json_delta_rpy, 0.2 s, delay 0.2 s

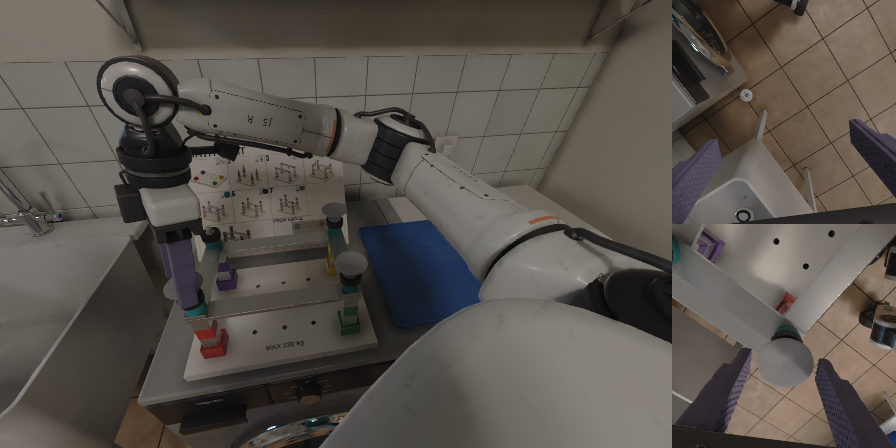R 478 -86 212, 3 19 -98, -99 11 -1, 64. L 400 240 286, 0 0 -100, -48 88 0, 128. Base. Head -46 37. Camera 130 -62 518, 56 -57 -60, -72 -70 0

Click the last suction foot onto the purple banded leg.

{"right": {"position": {"x": -2.9, "y": -9.6, "z": 20.6}, "rotation": {"roll": -0.3, "pitch": -0.4, "yaw": 0.0}}}
